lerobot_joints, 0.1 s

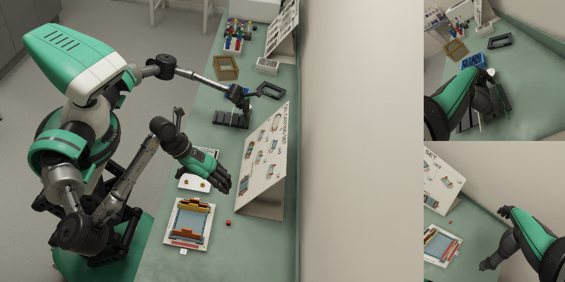R joints 104 57 -54 108 77 -103 45, 485 -232 1202, 0 0 -100, 100 0 0, 96, tips 15 -24 116, 21 118 117, 4 119 118, -13 119 114, -28 115 94. L joints 68 62 -66 81 38 -84 115, 584 502 866, 27 -1 -96, -1 -100 1, 34, tips 15 -13 124, 15 -80 125, 7 -44 74, -10 -40 66, -22 -39 60. Torso joints 237. Base. Camera 573 -909 2031, -7 71 -70, 98 16 6
{"right_j1.pos": 103.6, "right_j2.pos": 56.8, "right_j3.pos": -54.1, "right_j4.pos": 108.4, "right_j5.pos": 76.9, "right_j6.pos": -103.5, "right_j7.pos": 44.8, "right_grip.pos": 100, "right_thumb_x.pos": 14.7, "right_thumb_y.pos": -23.6, "right_thumb_z.pos": 115.7, "right_index_x.pos": 20.9, "right_index_y.pos": 118.1, "right_index_z.pos": 116.5, "right_middle_x.pos": 3.5, "right_middle_y.pos": 118.9, "right_middle_z.pos": 118.4, "right_ring_x.pos": -12.9, "right_ring_y.pos": 119.0, "right_ring_z.pos": 114.3, "right_little_x.pos": -28.4, "right_little_y.pos": 115.5, "right_little_z.pos": 93.8, "left_j1.pos": 67.8, "left_j2.pos": 61.9, "left_j3.pos": -66.1, "left_j4.pos": 80.9, "left_j5.pos": 37.6, "left_j6.pos": -83.6, "left_j7.pos": 115.2, "left_grip.pos": 35, "left_thumb_x.pos": 14.6, "left_thumb_y.pos": -12.8, "left_thumb_z.pos": 124.1, "left_index_x.pos": 14.8, "left_index_y.pos": -80.3, "left_index_z.pos": 125.2, "left_middle_x.pos": 6.5, "left_middle_y.pos": -43.5, "left_middle_z.pos": 73.7, "left_ring_x.pos": -9.9, "left_ring_y.pos": -40.1, "left_ring_z.pos": 65.8, "left_little_x.pos": -21.5, "left_little_y.pos": -39.2, "left_little_z.pos": 59.5, "t1.pos": 237.3, "forward.pos": 0.0, "left.pos": 0.0, "turn_left.pos": 0.0}

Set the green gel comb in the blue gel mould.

{"right_j1.pos": 103.6, "right_j2.pos": 56.8, "right_j3.pos": -54.1, "right_j4.pos": 108.4, "right_j5.pos": 76.9, "right_j6.pos": -103.5, "right_j7.pos": 44.8, "right_grip.pos": 100, "right_thumb_x.pos": 14.6, "right_thumb_y.pos": -23.8, "right_thumb_z.pos": 115.6, "right_index_x.pos": 21.0, "right_index_y.pos": 118.8, "right_index_z.pos": 116.4, "right_middle_x.pos": 3.6, "right_middle_y.pos": 118.9, "right_middle_z.pos": 118.3, "right_ring_x.pos": -12.8, "right_ring_y.pos": 119.6, "right_ring_z.pos": 114.0, "right_little_x.pos": -27.7, "right_little_y.pos": 115.1, "right_little_z.pos": 93.9, "left_j1.pos": 67.4, "left_j2.pos": 61.6, "left_j3.pos": -66.2, "left_j4.pos": 80.5, "left_j5.pos": 37.3, "left_j6.pos": -83.1, "left_j7.pos": 115.6, "left_grip.pos": 35, "left_thumb_x.pos": 14.8, "left_thumb_y.pos": -13.4, "left_thumb_z.pos": 124.1, "left_index_x.pos": 14.8, "left_index_y.pos": -80.4, "left_index_z.pos": 125.2, "left_middle_x.pos": 6.5, "left_middle_y.pos": -43.5, "left_middle_z.pos": 73.8, "left_ring_x.pos": -9.9, "left_ring_y.pos": -40.1, "left_ring_z.pos": 65.8, "left_little_x.pos": -21.3, "left_little_y.pos": -39.3, "left_little_z.pos": 59.7, "t1.pos": 237.3, "forward.pos": -0.1, "left.pos": 0.0, "turn_left.pos": 0.0}
